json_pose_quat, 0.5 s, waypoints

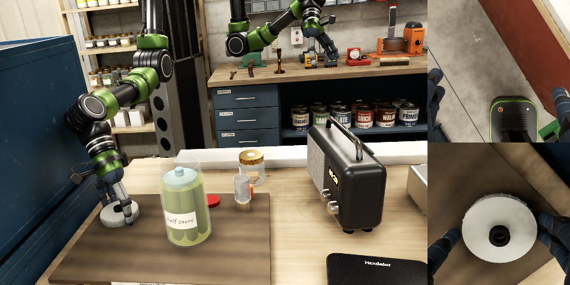R 307 -654 932, 0 0 -100, -98 21 0, 93, tips 0 -56 145, 12 55 147, -12 54 147. L 461 180 1132, 39 -3 -92, -9 -100 0, 126, tips 0 75 145, 12 -74 147, -12 -74 147. Base. Camera 948 -1011 1367, -61 69 -39, 77 63 -10
{"right": {"position": [0.307, -0.654, 0.932], "rotation": [0.000, -0.628, 0.778, -0.001], "gripper": 0.093, "thumb": [0.000, -0.056, 0.145], "index": [0.012, 0.055, 0.147], "middle": [-0.012, 0.054, 0.147]}, "left": {"position": [0.461, 0.180, 1.132], "rotation": [0.008, 0.979, -0.043, 0.200], "gripper": 0.126, "thumb": [0.000, 0.075, 0.145], "index": [0.012, -0.074, 0.147], "middle": [-0.012, -0.074, 0.147]}, "base": [0.000, 0.000, 0.000]}

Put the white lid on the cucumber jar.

{"right": {"position": [0.307, -0.654, 0.942], "gripper": 0.077, "thumb": [0.000, -0.045, 0.145], "index": [0.012, 0.046, 0.147], "middle": [-0.012, 0.046, 0.147]}}
